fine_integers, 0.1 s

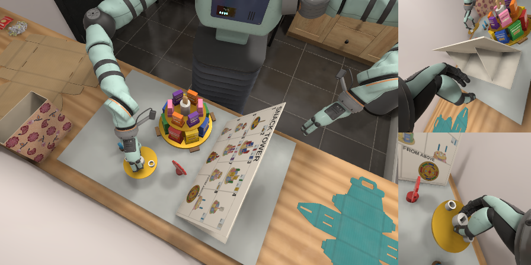R 642 -217 129, 1 0 -100, 95 31 1, 23, tips 12 21 104, 21 57 105, 6 56 106. L 460 289 240, 0 0 -100, -71 71 0, 25, tips 12 -21 104, 20 -58 105, 5 -58 105. Base. Camera 831 -10 825, -43 -5 -90, -20 98 4
64179,-21737,12932,18455,25322,26,2251,1250,2128,10440,2078,5688,10515,581,5590,10580,46011,28942,23965,-12003,29020,0,2478,1240,-2075,10426,2037,-5803,10533,522,-5821,10532,0,0,0

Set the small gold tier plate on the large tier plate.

61063,-20242,15279,15947,26982,25,795,1385,4222,9748,1916,4732,10235,515,4400,10094,46021,28939,23969,-12003,29016,9,2481,1248,-2084,10427,2035,-5809,10531,523,-5871,10530,3,14,2
